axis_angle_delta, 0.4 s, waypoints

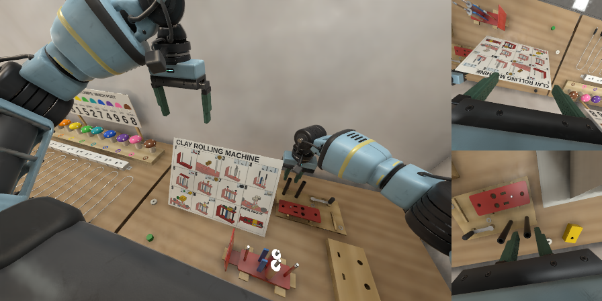R 595 -106 124, 0 1 -100, -1 100 1, 32. L 440 235 434, 0 0 -100, 0 100 0, 110. Base. Camera 135 26 617, 72 24 -65, 31 -95 0

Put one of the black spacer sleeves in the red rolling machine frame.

right position: 0.0 0.0 -2.2; rotation: -0.51 -0.55 0.66 0.2
left position: 0.0 0.0 0.0; rotation: 0.71 -0.67 0.24 0.1
base: 0.0 0.0 0.0
